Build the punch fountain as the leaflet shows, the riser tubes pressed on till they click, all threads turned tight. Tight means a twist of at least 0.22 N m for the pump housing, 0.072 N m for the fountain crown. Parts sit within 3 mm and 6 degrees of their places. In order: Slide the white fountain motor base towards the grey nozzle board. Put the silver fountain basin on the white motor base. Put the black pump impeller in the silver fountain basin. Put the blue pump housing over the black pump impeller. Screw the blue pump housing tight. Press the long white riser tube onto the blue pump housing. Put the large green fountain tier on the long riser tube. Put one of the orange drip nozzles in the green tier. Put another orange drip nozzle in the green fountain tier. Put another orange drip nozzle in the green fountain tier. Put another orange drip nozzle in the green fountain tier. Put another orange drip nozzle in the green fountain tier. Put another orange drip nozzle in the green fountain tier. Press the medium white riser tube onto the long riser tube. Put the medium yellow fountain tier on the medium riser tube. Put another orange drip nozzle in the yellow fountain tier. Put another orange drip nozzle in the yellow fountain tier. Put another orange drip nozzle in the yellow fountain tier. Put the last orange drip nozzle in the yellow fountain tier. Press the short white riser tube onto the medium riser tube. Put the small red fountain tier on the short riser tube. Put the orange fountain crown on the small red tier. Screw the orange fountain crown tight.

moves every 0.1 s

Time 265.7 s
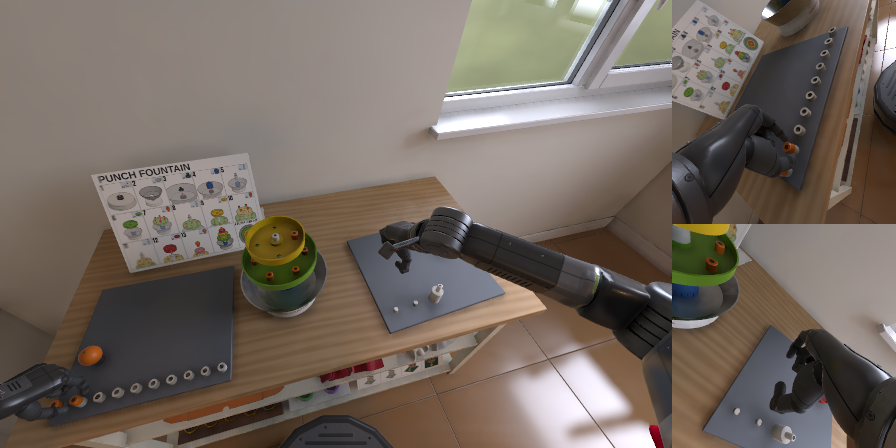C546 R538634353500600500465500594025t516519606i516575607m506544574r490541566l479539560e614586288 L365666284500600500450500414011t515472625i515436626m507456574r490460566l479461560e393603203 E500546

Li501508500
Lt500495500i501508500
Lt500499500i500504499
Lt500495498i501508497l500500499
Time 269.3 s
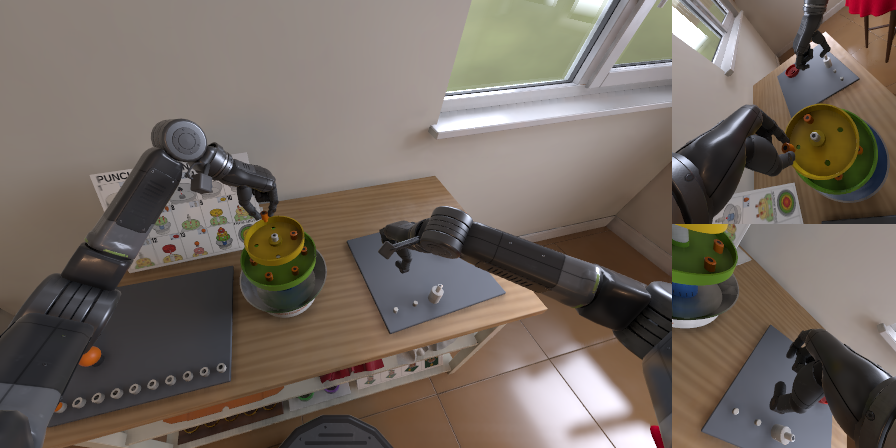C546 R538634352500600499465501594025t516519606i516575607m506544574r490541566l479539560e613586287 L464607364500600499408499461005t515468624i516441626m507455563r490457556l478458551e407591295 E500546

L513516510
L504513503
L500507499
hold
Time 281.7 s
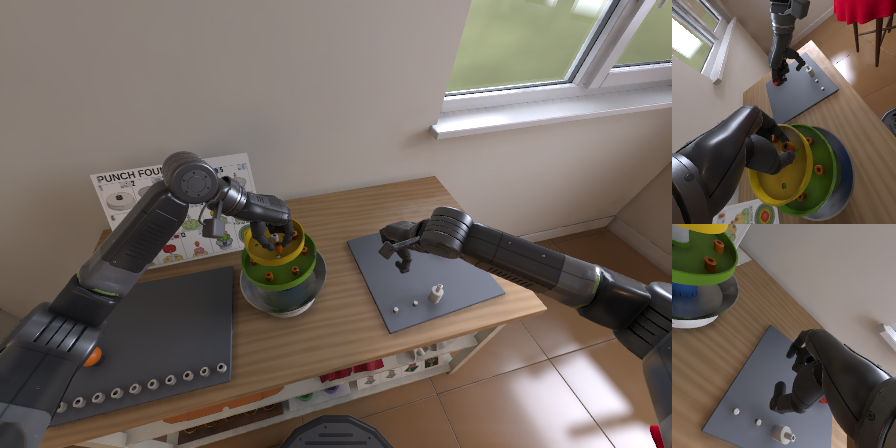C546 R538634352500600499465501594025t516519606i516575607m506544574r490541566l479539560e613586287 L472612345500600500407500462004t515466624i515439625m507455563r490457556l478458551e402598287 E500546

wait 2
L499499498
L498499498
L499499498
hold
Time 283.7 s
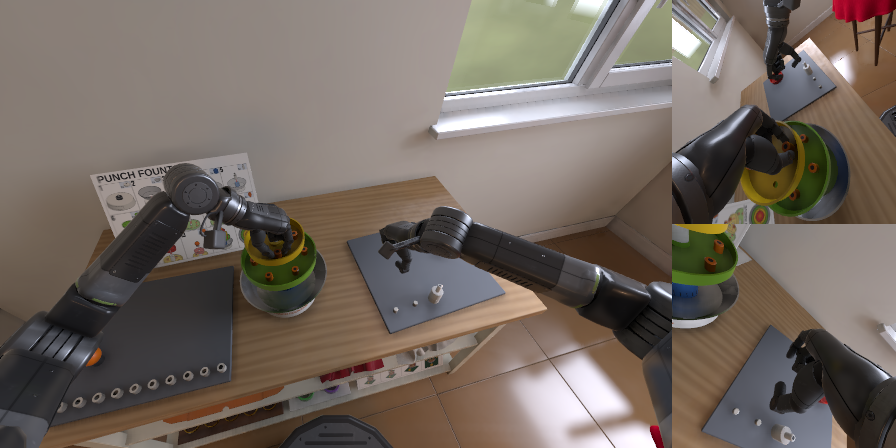C546 R538634352500600499465501594025t516519606i516575607m506544574r490541566l479539560e613586287 L471616343500600500407500462004t515466624i515439625m507455563r490457556l478458551e401600284 E500546

hold
Lt501492498i501507498
Lt500497499i500503499
Lt500501500i500499500
hold
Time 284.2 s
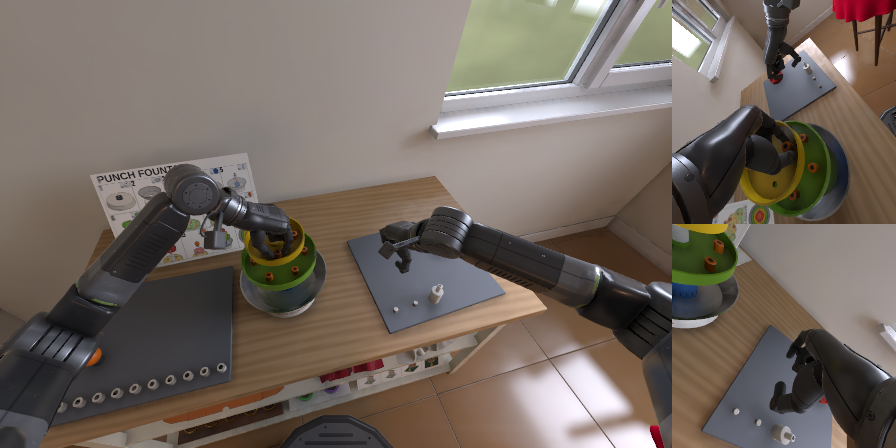C546 R538634352500600499465501594025t516519606i516575607m506544574r490541566l479539560e613586287 L471616343500600500407500462006t515467624i515438625m507455563r490457556l478458551e401600284 E500546

Lt500502500i500498500
Lt500502500i500498500
Lt500502500i500498500
Lt500502500m500500502r500501502l500501501
Lm500503504r500504503l501503503
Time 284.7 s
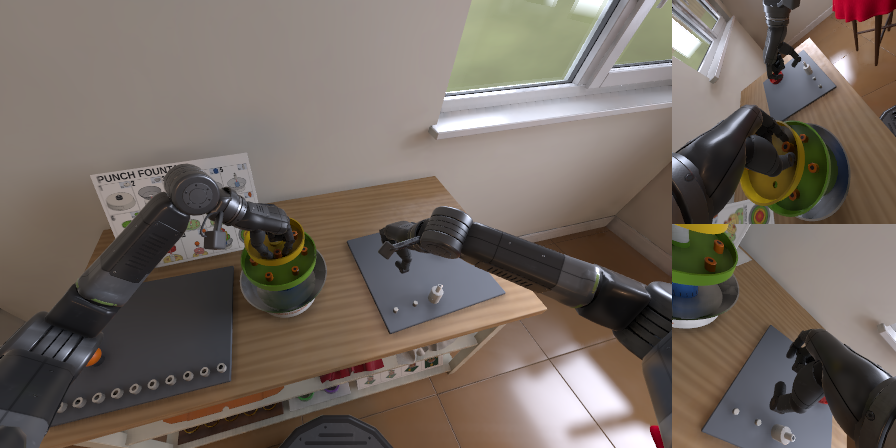C546 R538634352500600499465501594025t516519606i516575607m506544574r490541566l479539560e613586287 L471616343500600500407500462010t515470624i515436625m507455563r490457556l478458551e401600284 E500546

L499492499m500500505r500502506l500501504
L499483499500499500500t501501500m500502505r500501504l500501503
L495477500500495500500t500503500i499498500m500500507r500500503l500499504
Ri500501500 L490478502500490500500t500503500r500499504l501501504
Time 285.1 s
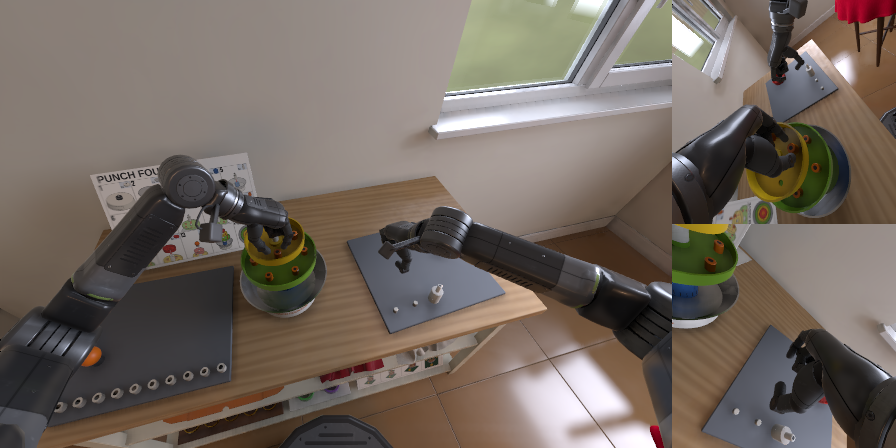C546 R538634352500600499465501594025t516519606i516575607m506544574r490541566l479539560e613586287 L470611343500600500409500460011t515472624i515435625m507457570r490460561l478460555e401598286 E500546

R504490499501501500500 L486480503500485500500i500498500m500499504l501501504
R510477500503502500500 L483482504500483500500r500500502
R517462500504502501500 L483484503500482500500m500500502r500500502
R522453500505503501500 L483485504500482500500r500501501
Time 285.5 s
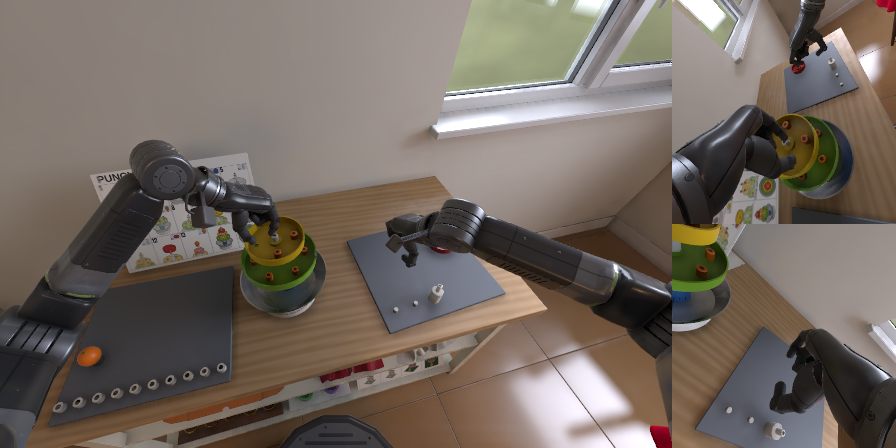C546 R542626353500600503467497594026t516519606i516576607m506544574r490541566l479539560e617582286 L464604345500600500421500439014t515474624i515433626m507457574r490459565l479461559e397595285 E500546

R524449500505504501500 L483485504500482500500
R524448501505504501500 L483485504500482500500
R524447501505503501500 L483486504501483501500
R524448500505503501500e514475490 L485487503501485501500
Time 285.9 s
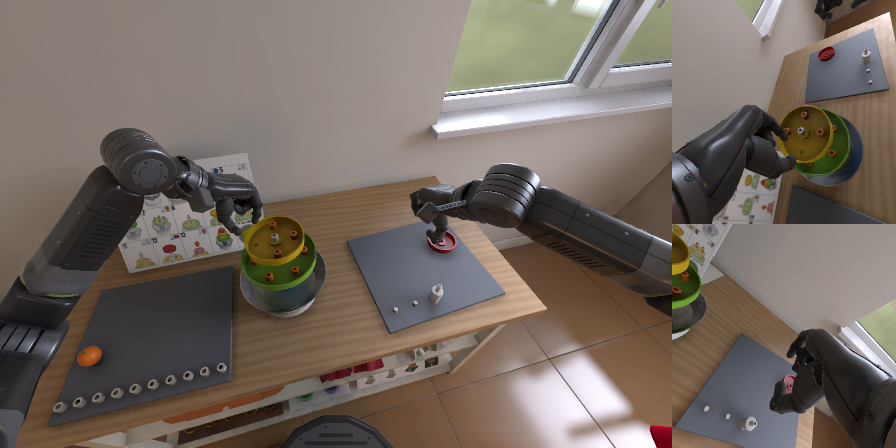C546 R552604354498599511472489595026t516519606i516576607m506544574r490541566l479539560e624573282 L456598348500600500439500421014t515474624i515433626m507457575r490460566l479461559e394592284 E500546

R524447500506504501500e514475489 L488489502500488500500
R524447501506504501500 L492492501500491500500
R524447500505504501500 L495495500500495500500
R524447500505504501500
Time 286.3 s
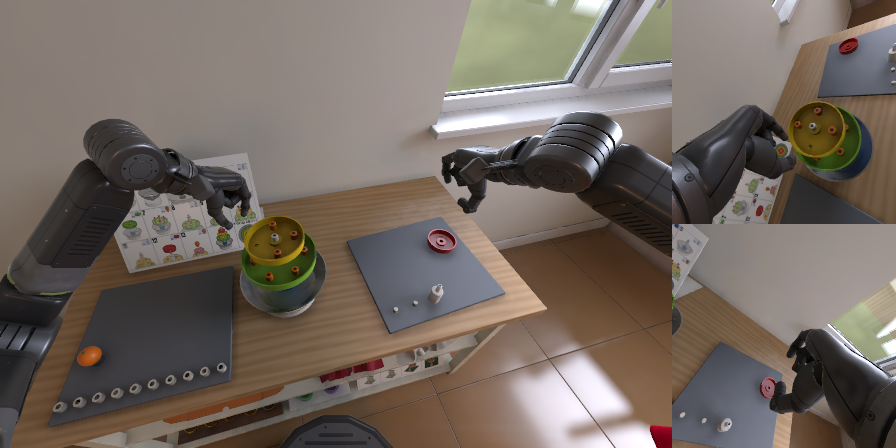C546 R562582355498598519478481596026t516519606i516576607m506544574r490541566l479539560e629564277 L452595349500600500450500413014t515474624i515433626m507457575r490460566l479461559e393590284 E500546

R524447501506504501500
R524447501506503501500
R524448501505503501500
R524446500505504501500
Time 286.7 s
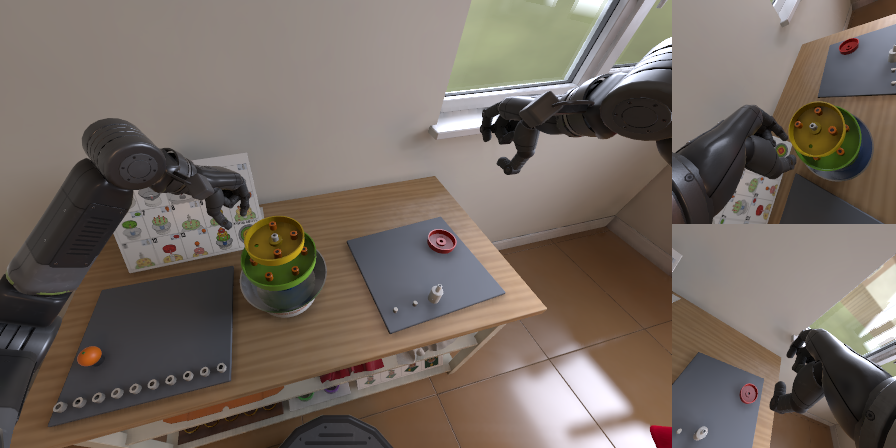C546 R572560356497596527483473595026t516519606i516576607m506544574r490541566l479539560e631557274 L452595349500600500450500413014t515474624i515433626m507457575r490460566l479461559e393590284 E500546

R523447500506504500500e502483498
R523448501506504500500
R524448501506504501500
R523448500505504501500
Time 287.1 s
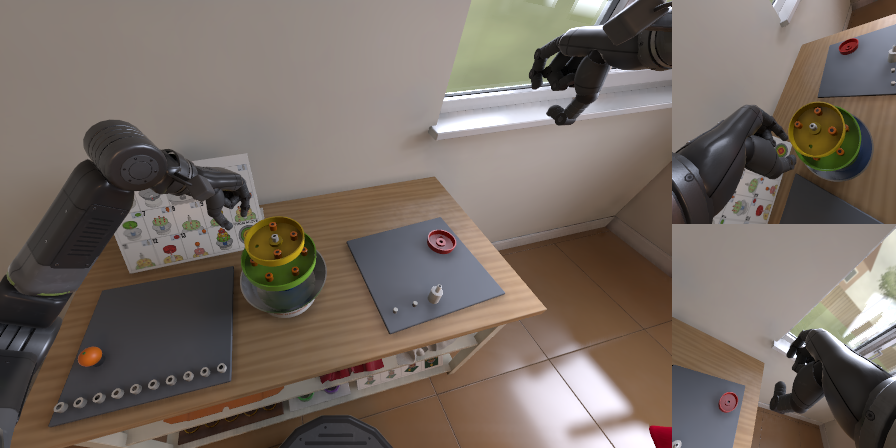C546 R582539357498594535489465593026t516519606i516576607m506544574r490541566l479539560e631551275 L453595349500600500450500413014t515474624i515433626m507457575r490460566l479461559e393591284 E500546

R523447500506504501500
R523447501506504501500
R523447501506504501500
R523447500506504500500
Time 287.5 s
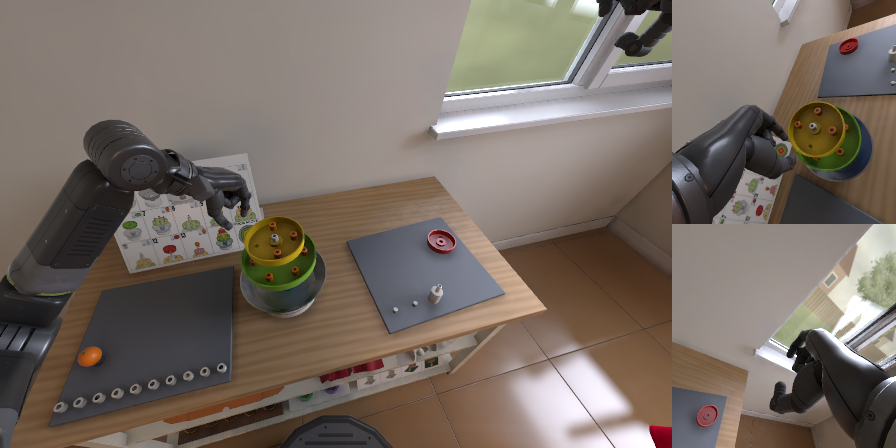C546 R592517358498591542495458590026t516519606i516576607m506544574r490541566l479539560e629544279 L452595349500600500450500413014t515474624i515433626m507457575r490460566l479461559e393591284 E500546

R522450500506504500500
R521453500505503501500e492477505
R515463500504502501500
R511474499503502500500
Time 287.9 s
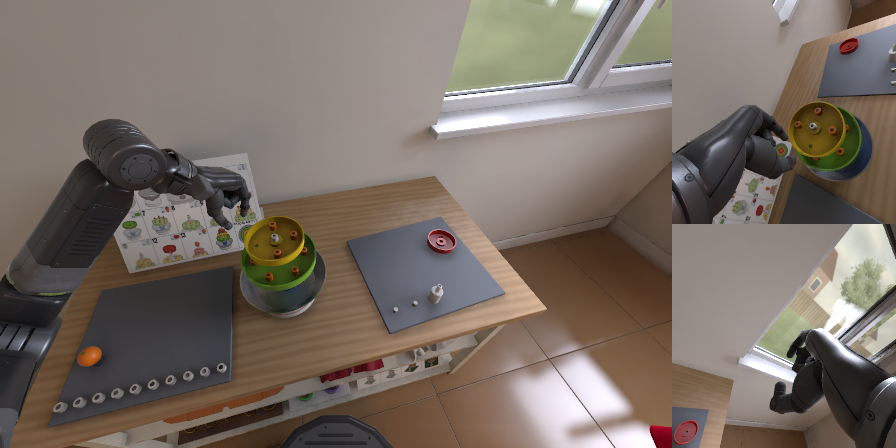C546 R601498358499588548499452588026t516519606i516576607m506544574r490541566l479539560e625534281 L452595349500600500450500413014t515474624i515433626m507457575r490460566l479461559e393590284 E500546

R505485499
hold
hold
hold
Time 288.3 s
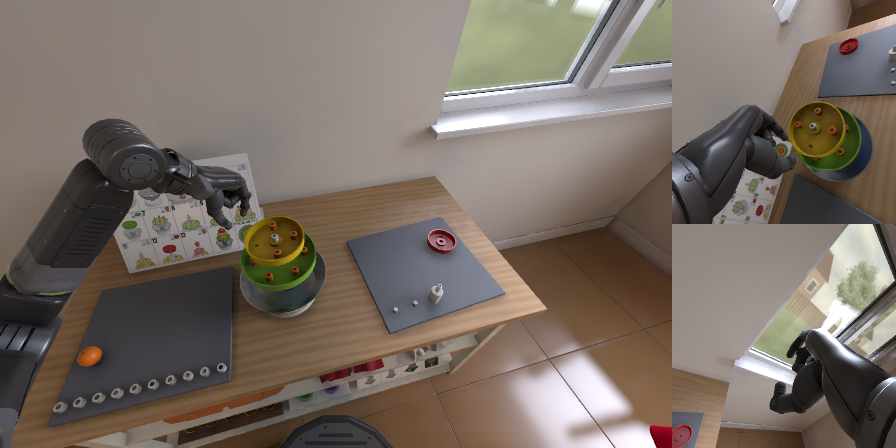C546 R602494358500587549500451587026t516519606i516576607m506544574r490541566l479539560e624532282 L452595349500600500450500413014t515474624i515433626m507457575r490460566l479461559e393590284 E500546

R500499498
hold
R499499498501500500500
R498498497
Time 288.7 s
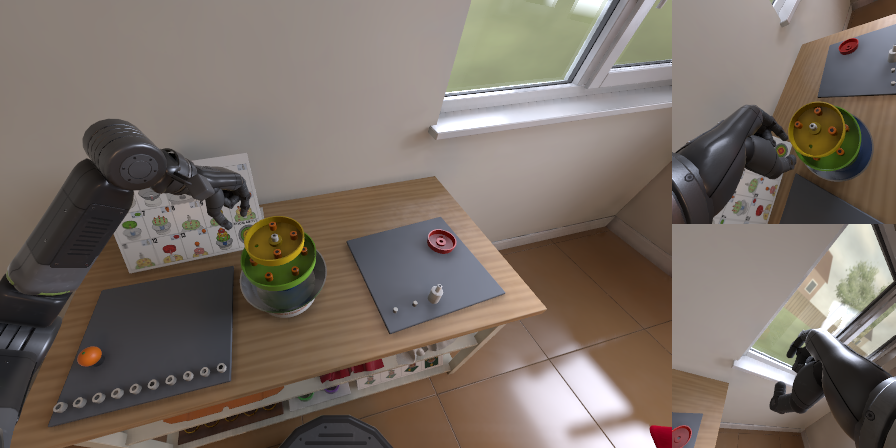C546 R603494358500587550500450587026t516519606i516576607m506544574r490541566l479539560e624533282 L452595349500600500450500413014t515474624i515433626m507457575r490460566l479461559e393590284 E500546

hold
R499498497
hold
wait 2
B499502501
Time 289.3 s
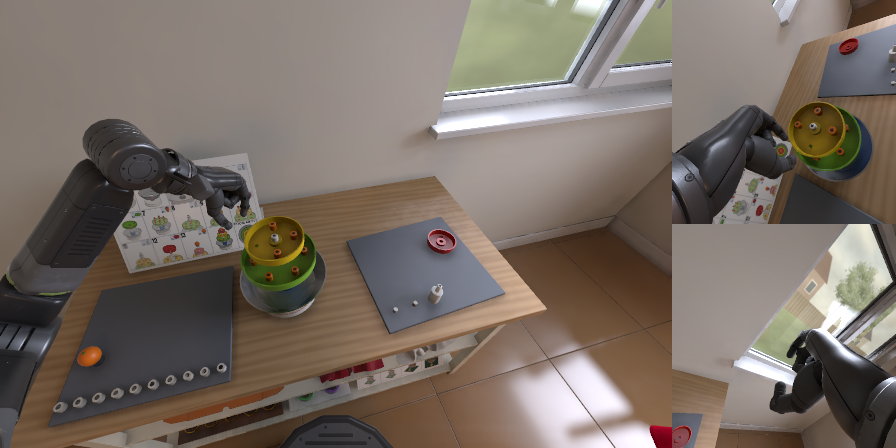C546 R602494358500586550500450586026t516519606i516576607m506544574r490541566l479539560e624533282 L452595349500600500450500413014t515474624i515433626m507457575r490460566l479461559e393590284 E500546

B497507502
B494513503
B490520505
B487527507
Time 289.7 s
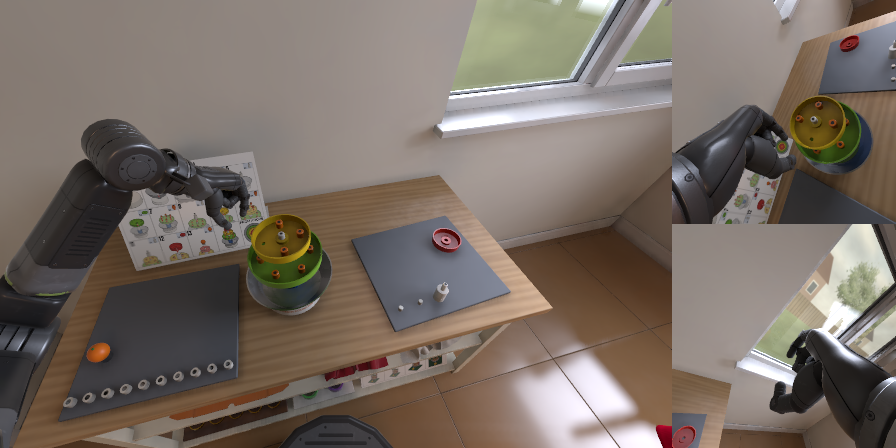C546 R602495358499587550500450587026t516519606i516576607m506544574r490541566l479539560e623532281 L452595348500600500450500413014t515474624i515433626m507457575r490460566l479461559e391590283 E500546

B484533509
B481538510
B479543512
B477548513
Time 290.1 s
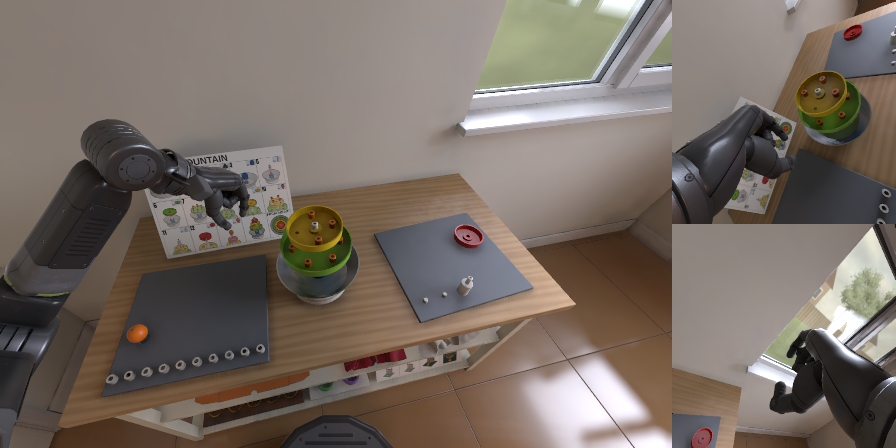C546 R602494358500586550500450586026t516519606i516576607m506544574r490541566l479539560e624532281 L452595348500600500450500413014t515474624i515433626m507457575r490460566l479461559e392590283 E500546

B474552514
B472555515
B470559516
B469562517
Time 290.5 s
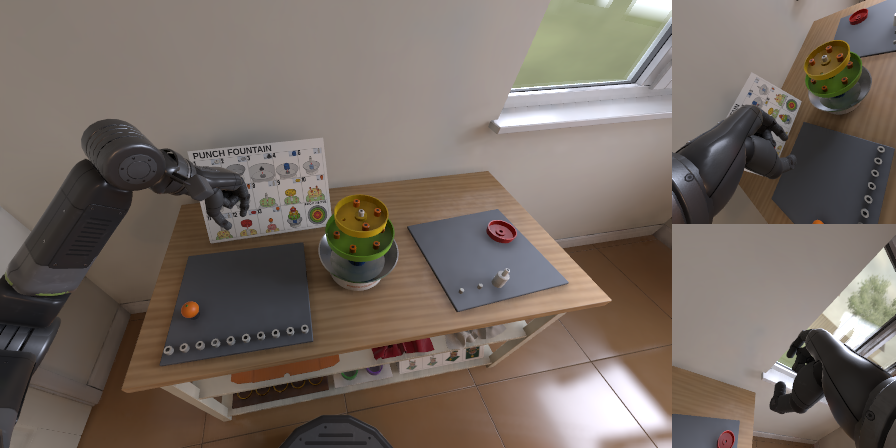C546 R602494358500587550500450587026t516519606i516576607m506544574r490541566l479539560e624532281 L452595348500600500450500413014t515474624i515433626m507457575r490460566l479461559e392590283 E500546

B468564518
B467566518
B467565518
B468565518
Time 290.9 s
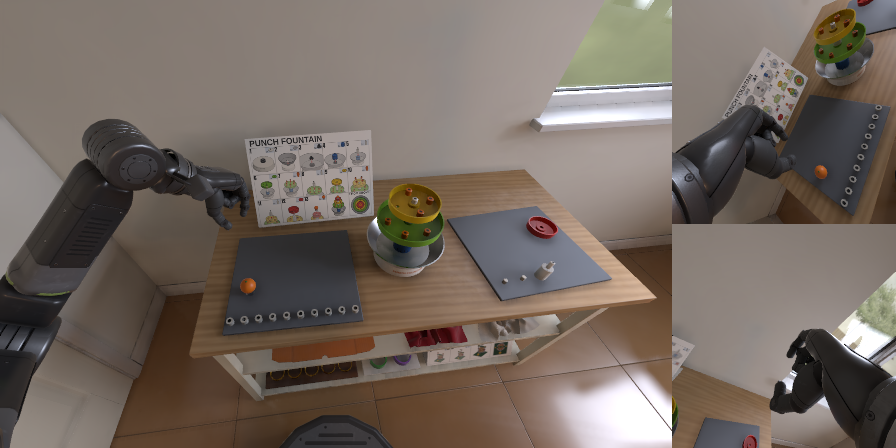C546 R602494358500586550500450586026t516519606i516576607m506544574r490541566l479539560e625533281 L453595348500600500450500413014t515474624i515433626m507457575r490460566l479461559e393590284 E500546

B468565518
B468564517
B469562517
B470561516
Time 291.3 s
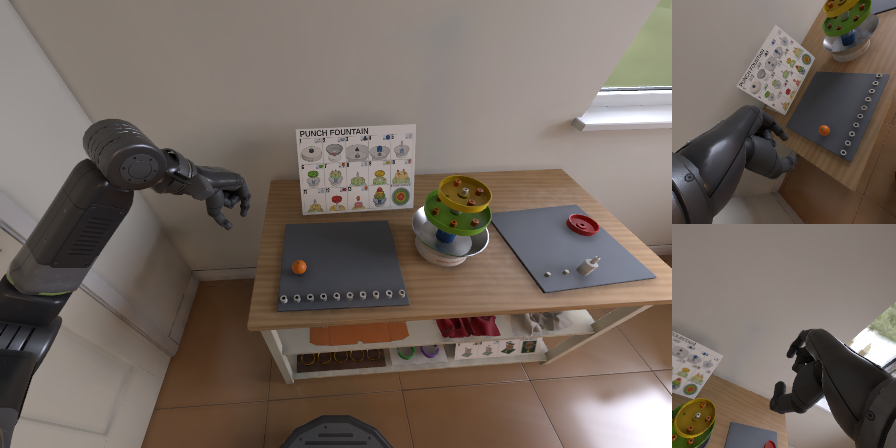C546 R602494358500587550500450587026t516519606i516576607m506544574r490541566l479539560e624533281 L453595349500600500450500413014t515474624i515433626m507457575r490460566l479461559e393590284 E500546

B472557515
B474553514
B475549514
B478544512
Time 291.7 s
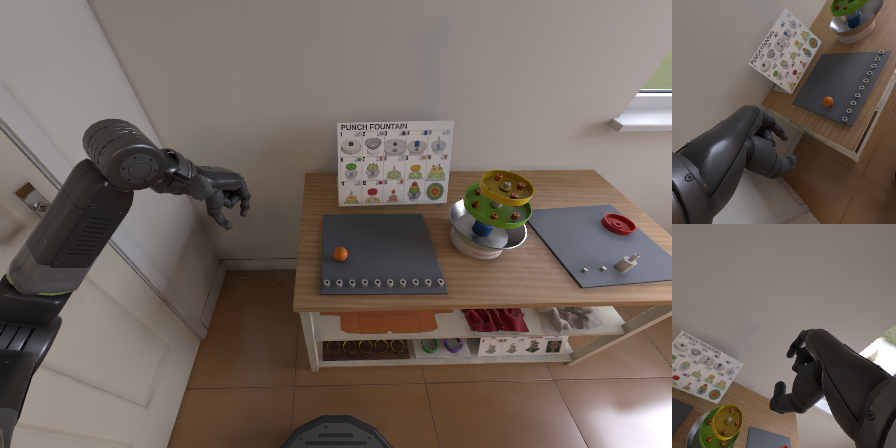C546 R602494358500586550500450586026t516519606i516576607m506544574r490541566l479539560e625533282 L453595349501600500450500413014t515474624i515433626m507457575r490460566l479461559e394590284 E500546

B481539511
B484533509
B486527507
B489522506
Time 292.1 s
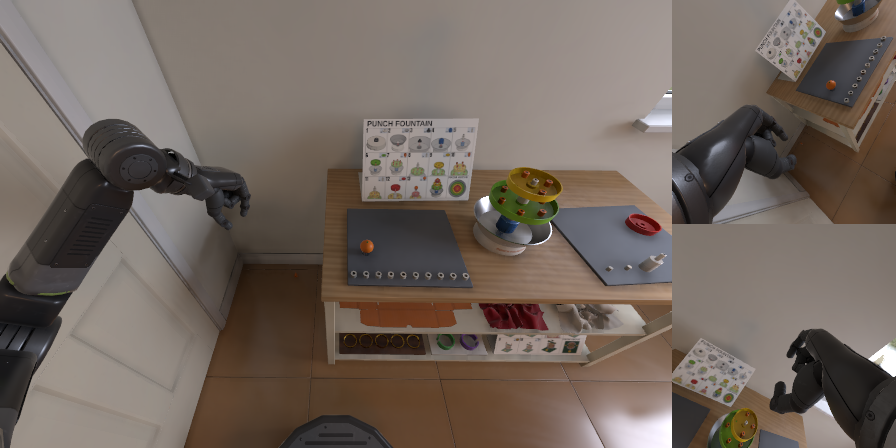C546 R602494358500586550500450586026t516519606i516576607m506544574r490541566l479539560e625533282 L453595349501600500450500413014t515474624i515433626m507457575r490460566l479461559e394591284 E500546

B493515504
B496509502
R503500501
hold
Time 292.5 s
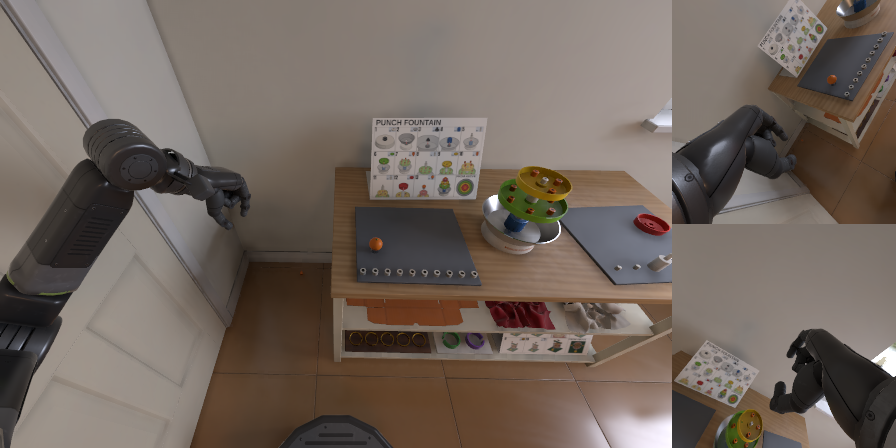C546 R603494358500586550500450586026t516519606i516576607m506544574r490541566l479539560e625533282 L453595349501600500450500413014t515474624i515433626m507457575r490460566l479461559e394591284 E500546

hold
hold
hold
hold
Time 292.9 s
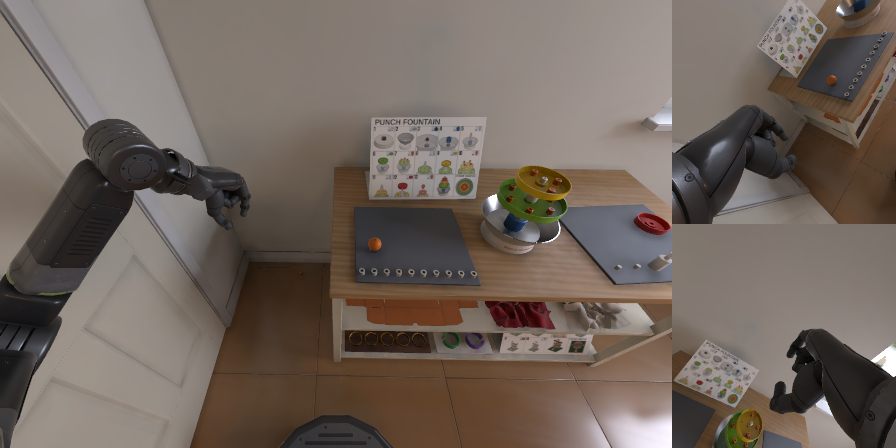C546 R602494358500587550500450587026t516519606i516576607m506544574r490541566l479539560e624532282 L452595349500600500450500413014t515474624i515433626m507457575r490460566l479461559e392590284 E500546

R498499498
R499502499e499504502 L500502499
R500506499e498509504 L500506499e499506500
R500510499e497513506 L500510499e499510500
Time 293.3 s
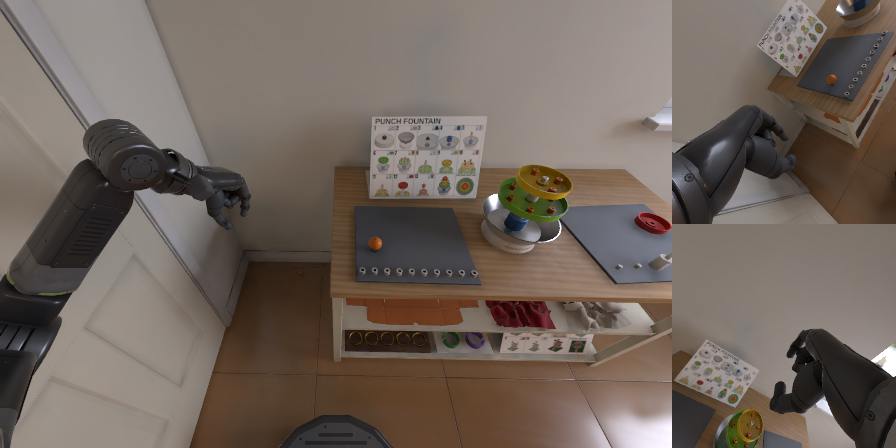C546 R602494358500587550500450587026t516519606i516576607m506544574r490541566l479539560e624533282 L453595348500600500450500413014t515474624i515433626m507457575r490460566l479461559e393590284 E500546

R499513499e497516506 L499513499e499513501
R499516499e497520506 L499517499e499518501
R499520499e498524506 L499521499e499521501
R499523500e499526506 L499523500e498522500
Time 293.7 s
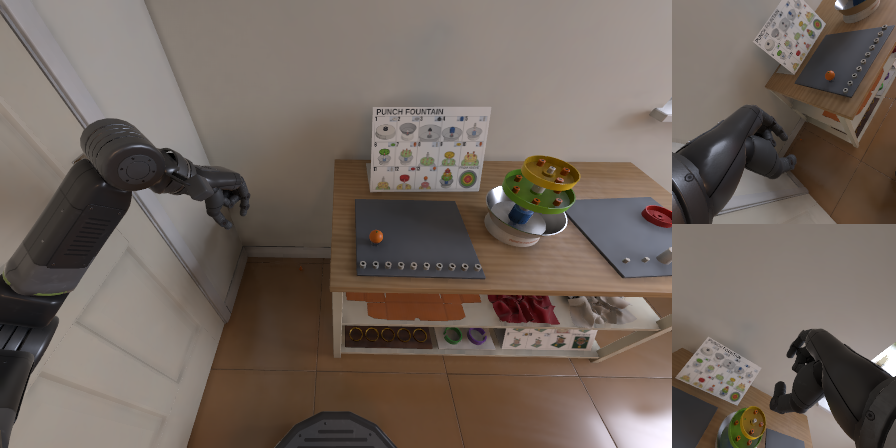C546 R603494357500586550500450586026t516519606i516576607m506544574r490541566l479539560e623534283 L453595347500600500450500413014t515474624i515433626m507457575r490460566l479461559e392590283 E500546

R499526500e500527505 L499526500e498523500
R500526500e500527505 L500526499e498523500
R500522500e499524506 L500522499e498522502
R499520500499500500500e498523507 L499520499e499522503
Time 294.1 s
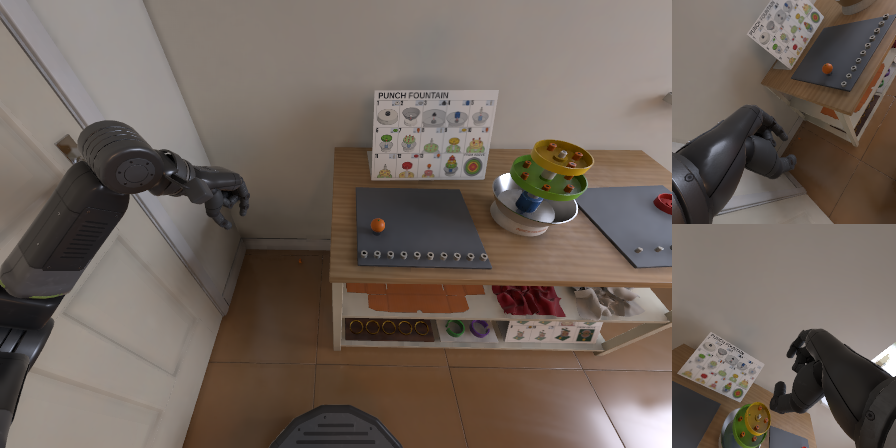C548 R603496355500587550500450587026t516519606i516576607m506544574r490541566l479539560e623536283 L453597345500600500450500413014t515474624i515433626m507457575r490460566l479461559e391590280 E500546

R499519499e499522506 L499520500e499522504
R499520499e499523506 L499521500499500500500e499522504
R499522499e500525506 L500522499e499523503
R499519500e499522507 L500519499e498521504
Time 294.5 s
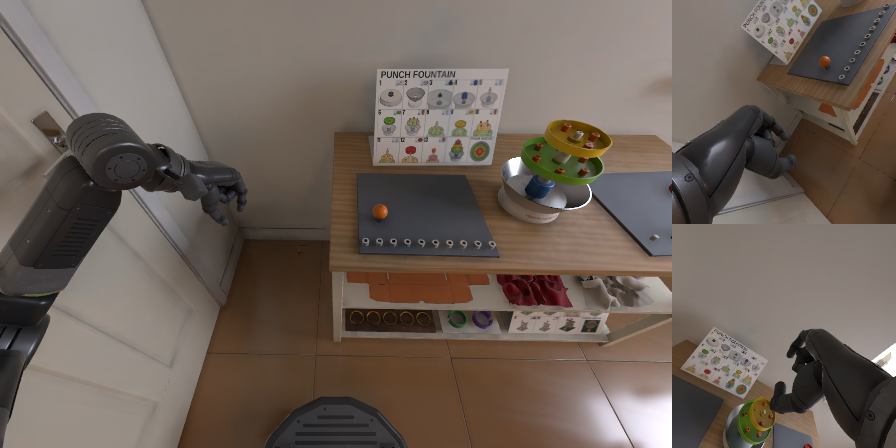C549 R602495351500587550500450587026t516519606i516576607m506544574r490541566l479539560e623536282 L453596341500600499450499413014t515474624i515433626m507457575r490460566l479461559e391590278 E500546

R500519500e499522507 L500520499e498522504
R499522500e500524507 L499522499e498523503
R499520500e500522507 L499519500e498522504
R500519499e500522507 L499520500e498522504
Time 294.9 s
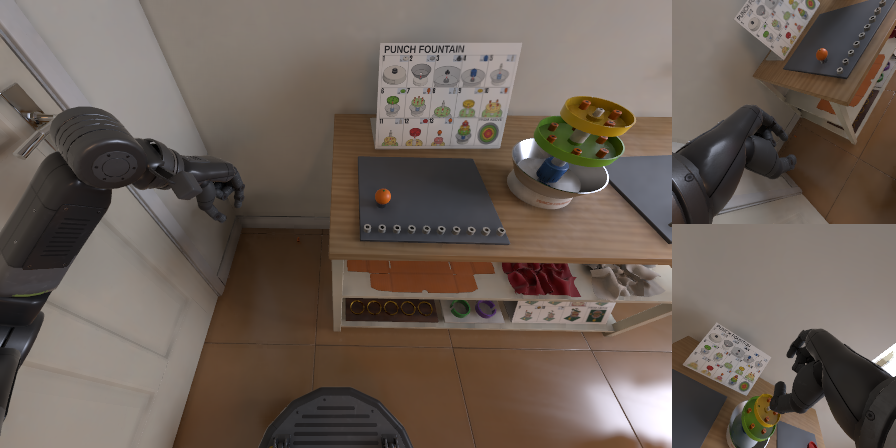C551 R603494347500587549500451587026t516519606i516576607m506544574r490541566l479539560e623536280 L453595337500600499450499413014t515474624i515433626m507457575r490460566l479461559e390589275 E500546

R499520499e500522508 L500521499e497522504
R499521499e500523508 L500520499e497522505
R499520499e499522509 L500519499e498523506
R500519499e499521509 L499519499e498523506
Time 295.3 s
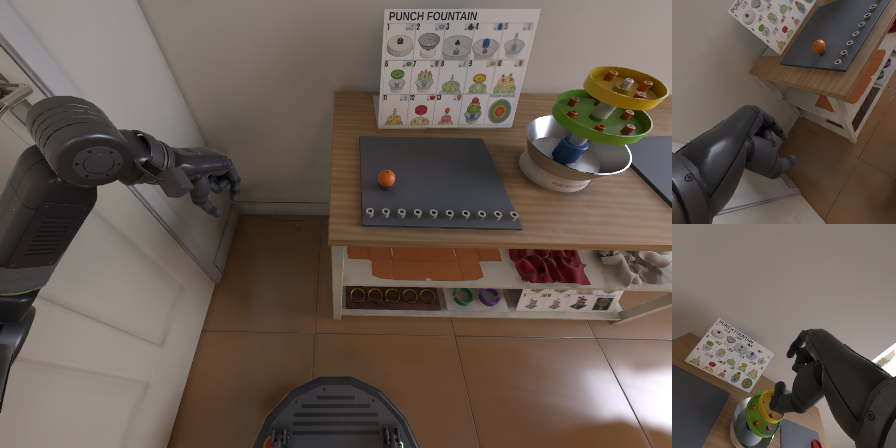C554 R603493342500587549500451587026t516519606i516576607m506544574r490541566l479539560e623535278 L453593331500600499450499413014t515474624i515433626m507457575r490460566l479461559e389588271 E500546

R499520499e499522509 L499521499e498524506
R499520499499500500500e499522510 L500521499e498524507
R499521499e499523511 L500522499e497525507
R500522500e499525511 L499522499e497525507
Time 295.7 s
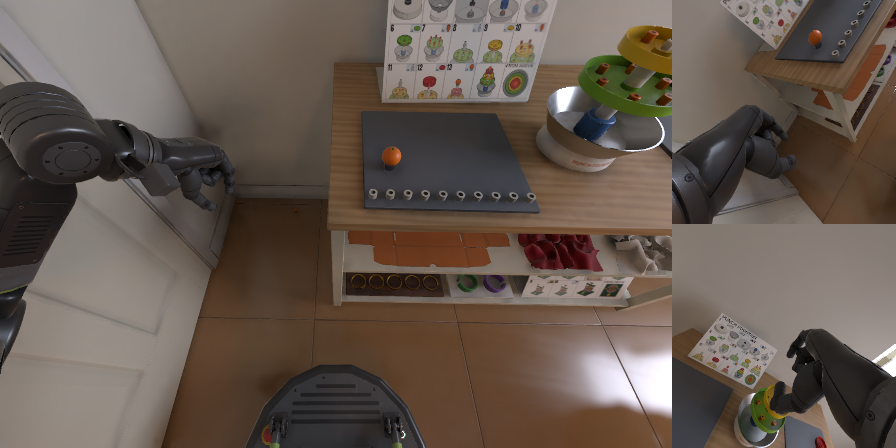C557 R603490335500587549500451587026t516519606i516576607m506544574r490541566l479539560e623533275 L453591324500600499450499413014t515474624i515433626m507457575r490460566l479461559e388587267 E500546

R500523500e499526511 L499523500499500500500e497525507
R500520499e499523511 L500520499e498524508
R499519498e499522511 L500519499e498523508
R499517498e498520511 L500518499e497523509
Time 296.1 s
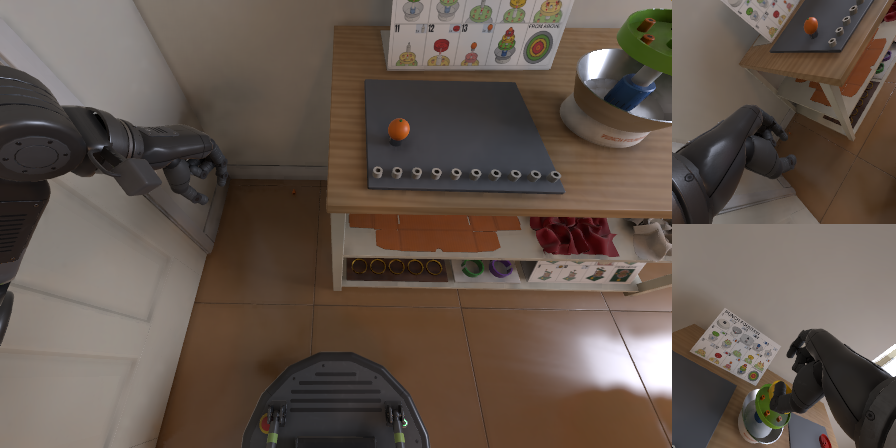C561 R603488328500587549500451587026t516519606i516576607m506544574r490541566l479539560e623531272 L453588317500600498450499413014t515474624i515433626m507457575r490460566l479461559e386585262 E500546

R499519499e498522512 L499520499e497524509
R499521499e498523512 L499521499e497525509
R499519499e498522513 L500519499e497524510
R499517498e498520511 L500517499e497523511
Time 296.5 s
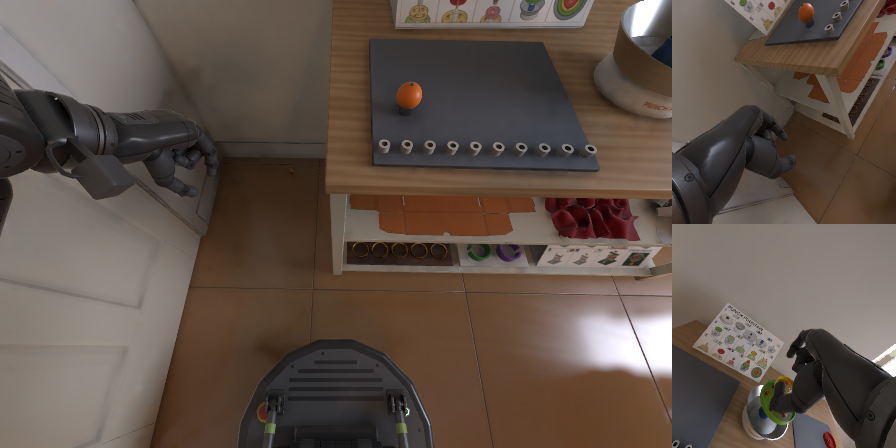C565 R603483319500587549500451587026t516519606i516576607m506544574r490541566l479539560e622527269 L453583309500600498450498413014t515474624i515433626m507457575r490460566l479461559e385582258 E500546

R500517497e500519508 L500517499e497523511
R500518497e503520505 L500519499e497523510
R500517497501500500500e504518502 L500518499501500500500e496521510
R499515497e504517502 L499516499e496521513
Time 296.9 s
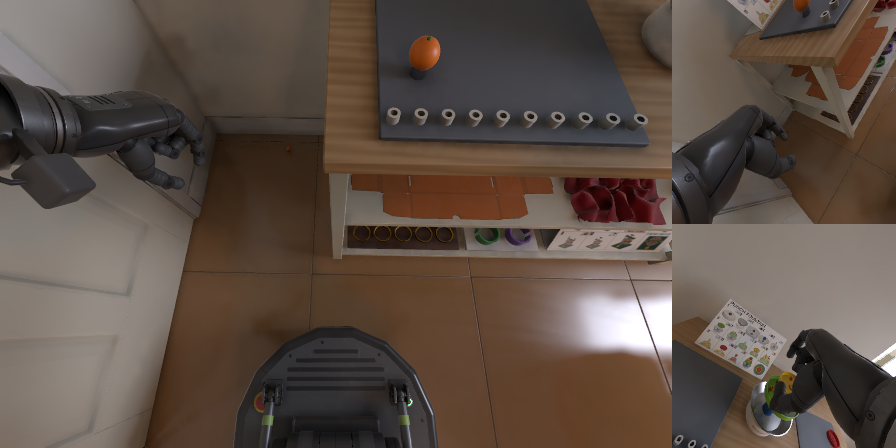C570 R603477311500587549500451587026t516519606i516576607m506544574r490541566l479539560e623521263 L453578300500600499450499413014t515474624i515433626m507457575r490460566l479461559e384577254 E500546

R500512497e501514504 L499512499e498521518
R500508497e499510504 L500508498e499515516
R499504496501500500500 L500504498e498507509
R499499494 L499500498501500500500e497500502
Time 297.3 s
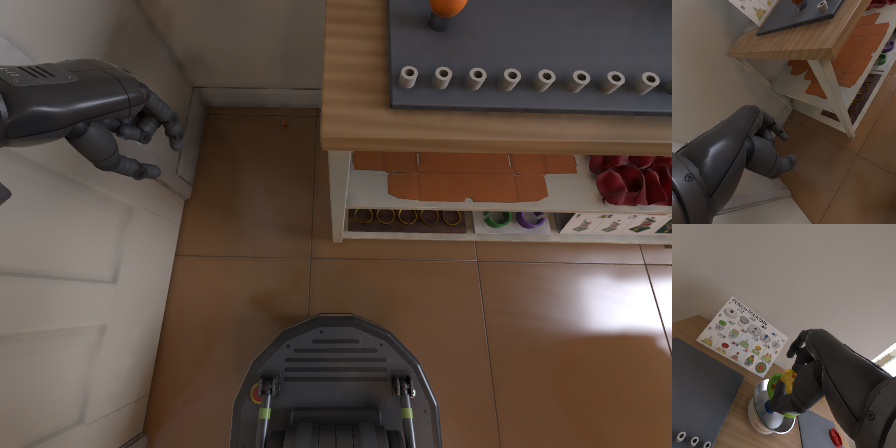C574 R603469302500587550500450587026t516519606i516576607m506544574r490541566l479539560e623513256 L453569293500600500450500413014t515474624i515433626m507457575r490460566l479461559e383571253 E500546

Re501501499 L500499498
L500500499
hold
hold
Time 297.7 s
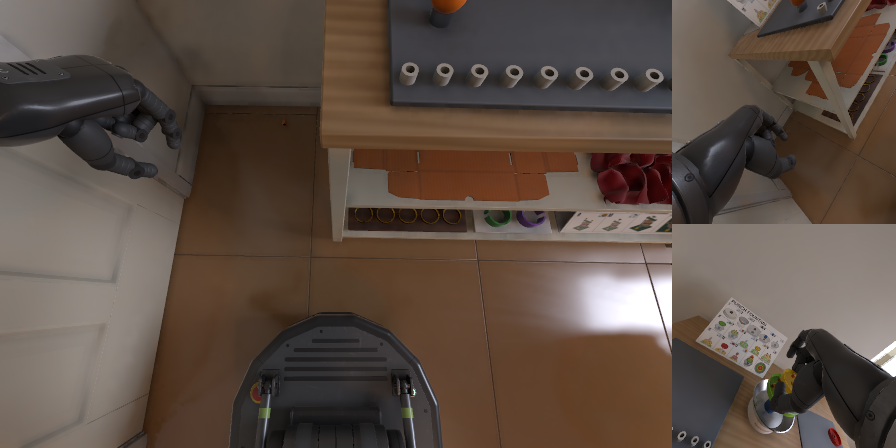C574 R603468301500587550500450587026t516519606i516576607m506544574r490541566l479539560e623512256 L453569293500600500450500413014t515474624i515433626m507457575r490460566l479461559e382570253 E500546

hold
R499499499 L500500500500500499500
L502501502499499497500
L504503506498497495500
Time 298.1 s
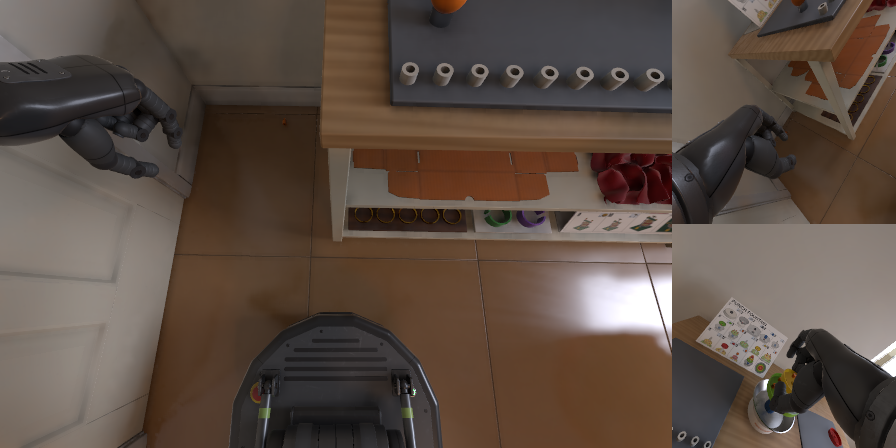C574 R603468301500587550500450587026t516519606i516576607m506544574r490541566l479539560e623512256 L453569293502600500451501413014t515474624i515433626m507457575r490460566l479461559e382570253 E500546

L506505511497495491500
L508508516495493488500
L509512521494490485500e511523497
L510517525492488482500e514528495
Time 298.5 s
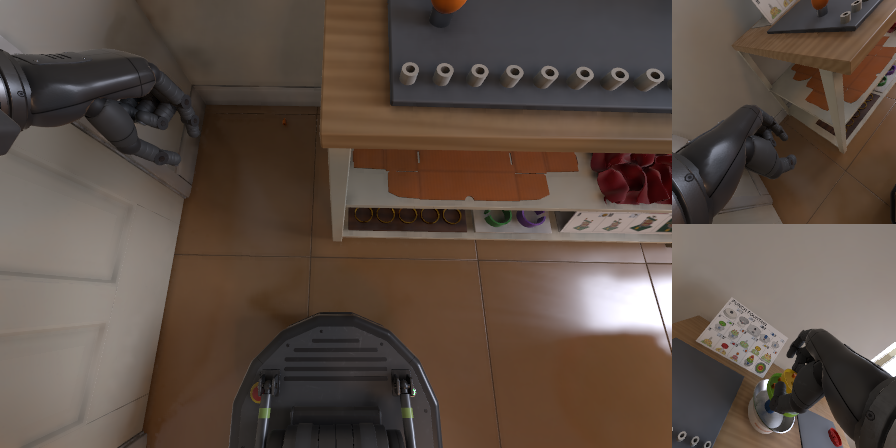C574 R603468301500587550500450587026t516519606i516576607m506544574r490541566l479539560e623512256 L457572299518598494460502408014t515474624i515433626m507457575r490460566l479461559e385576252 E500546

L509523529491485480500e515531491
L507529532490482478500e517533487
L504538534488479477500e519536482
L499548533486476478500e522537477
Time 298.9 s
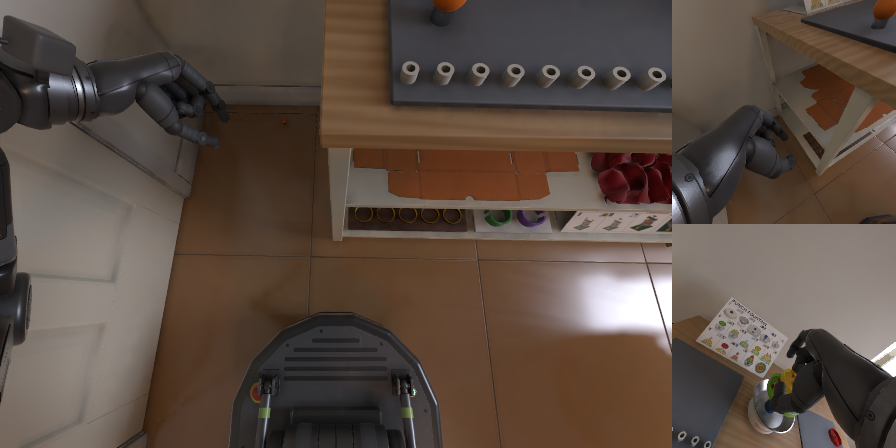C574 R603468301500587550500450587026t516519606i516576607m506544574r490541566l479539560e623512256 L461584312550586488483495402014t515474624i515433626m507457575r490460566l479461559e392590247 E500546

L495561531484473478500
L491574526483471479500
L486589517481469481500
L481603505479466484500
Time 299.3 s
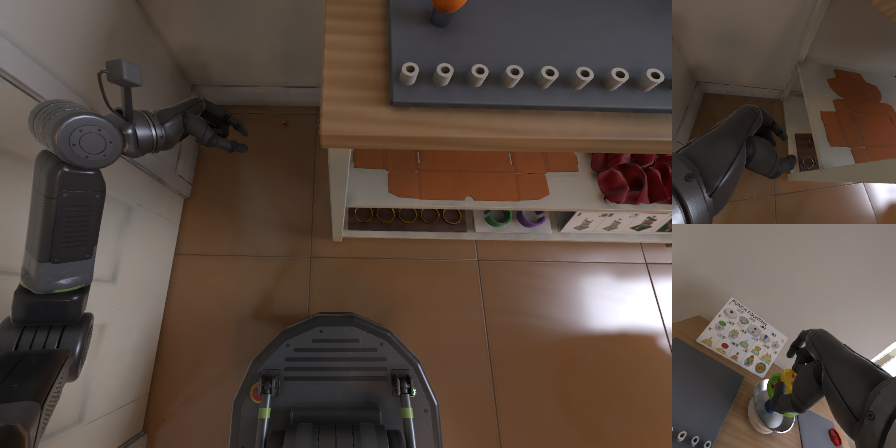C574 R603468301500587550500450587026t516519606i516576607m506544574r490541566l479539560e623512256 L459613324577564494518470406014t515474624i515433626m507457575r490460566l479461559e402605233 E500546

L478625490476461488500
L480635475473460496500
L488626464474465503500e541521468
L497608459477472508500e537515479
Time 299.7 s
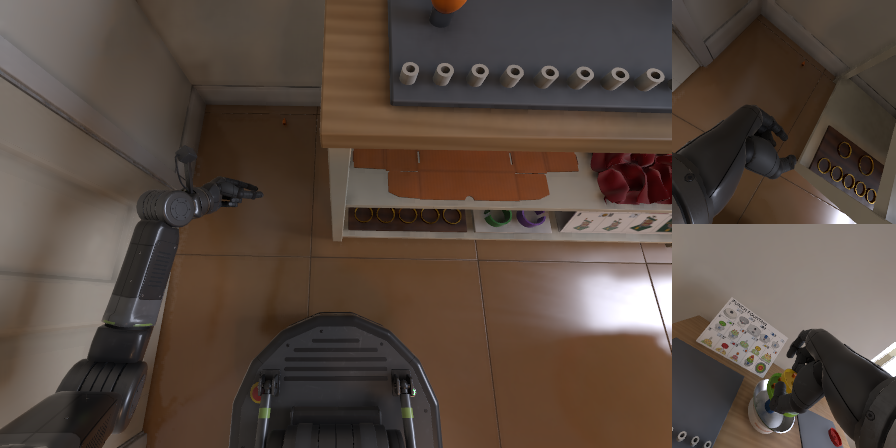C574 R603468301500587550500450587026t516519606i516576607m506544574r490541566l479539560e623512256 L452665317580558515555439444014t515474624i515433626m507457575r490460566l479461559e417616216 E500546

L503594455480477511500e535512485
L507580453483481513500e534509488
L510569451486484513500e533507490
L514559450488488513500e531505490
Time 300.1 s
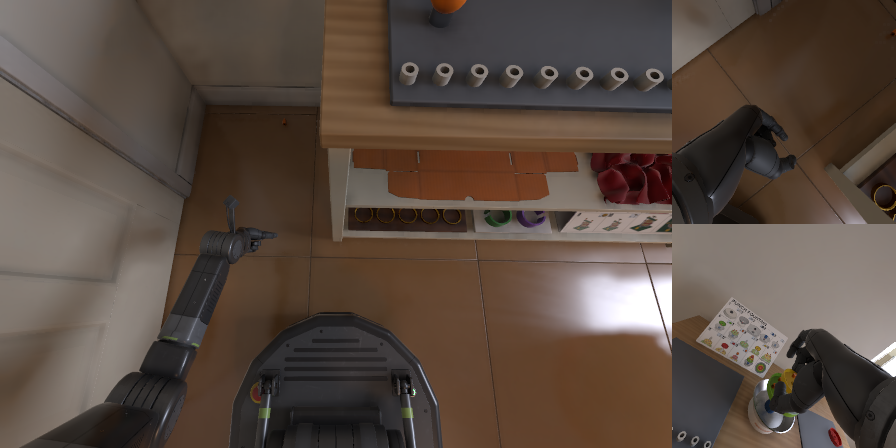C574 R603468302500587550500450587026t516519606i516576607m506544574r490541566l479539560e623513256 L453702297564574519577439479014t515474624i515433626m507457575r490460566l479461559e431620210 E500546

L516550451490491512500e529505491
L518542453492493511500e527503492
L518534457494495509500e524502493
L518526463496497508500e522500494
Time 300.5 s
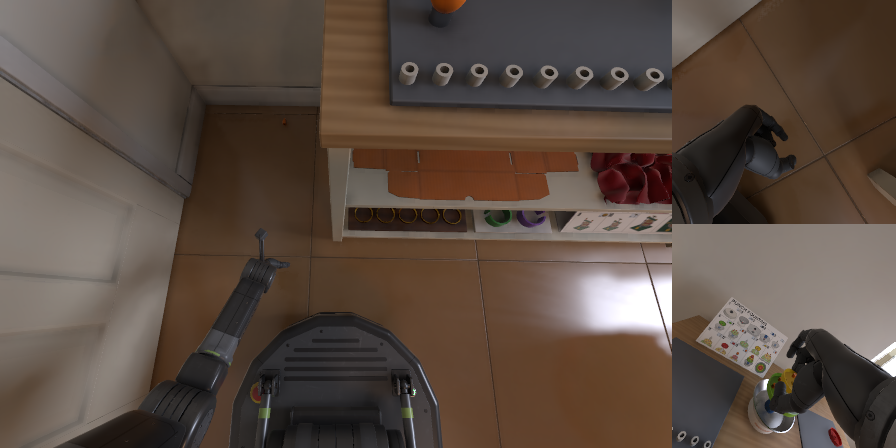C574 R603468302500587550500450587026t516519606i516576607m506544574r490541566l479539560e623513256 L460721278550585516587450494014t515474624i515433626m507457575r490460566l479461559e441621207 E500546

L517521466497498506500e519500494
L516515473498499505500e516500495
L513511479499500504500e512500497
L510507484499500503500
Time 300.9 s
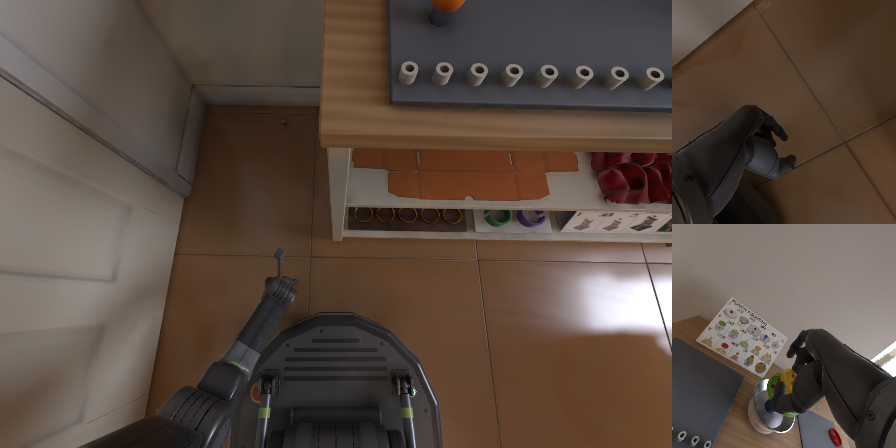C574 R603468302500587550500450587026t516519606i516576607m506544574r490541566l479539560e623512256 L466728266543589514590457497014t515474624i515433626m507457575r490460566l479461559e448621204 E500546

L505503490
L503501495
hold
hold
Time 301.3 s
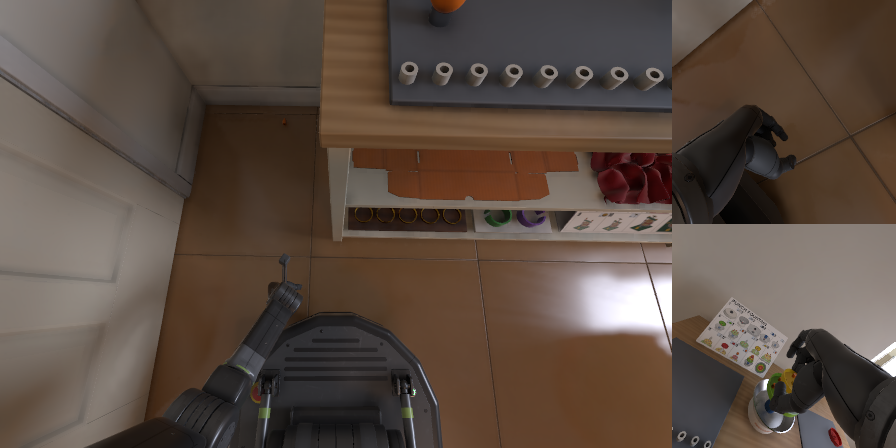C574 R602468302500587550500450587026t516519606i516576607m506544574r490541566l479539560e623512257 L468730263542590513591458497014t515474624i515433626m507457575r490460566l479461559e450621204 E500546

hold
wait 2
L500500501
hold
hold
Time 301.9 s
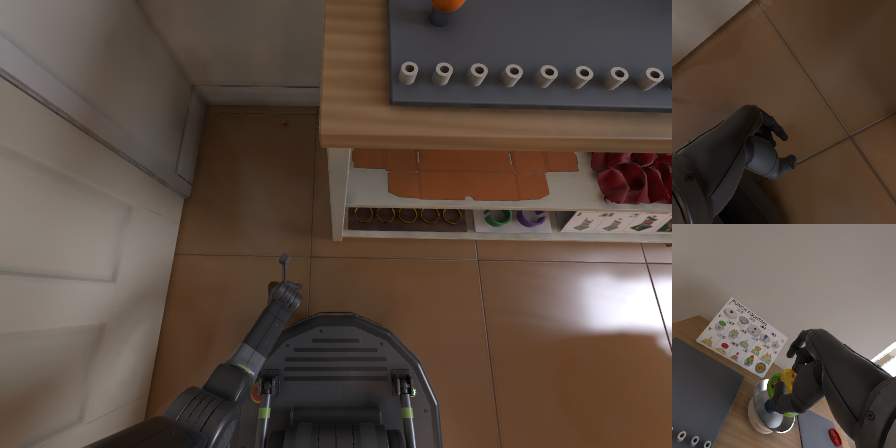C574 R603468302500587550500450587026t516519606i516576607m506544574r490541566l479539560e623512256 L468730263542590513591458497014t515474624i515433626m507457575r490460566l479461559e450621204 E500546

hold
B502503499
B507509495
B514519490
